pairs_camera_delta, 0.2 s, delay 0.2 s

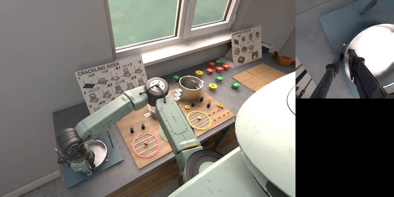R -263 319 678, -1 71 70, -16 -70 70, 19. Base. Camera 736, 0 -73 -69

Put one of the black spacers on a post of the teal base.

position x=+1 y=-15 z=-13 | base forward=+0 left=+0 turn_left=+0.0
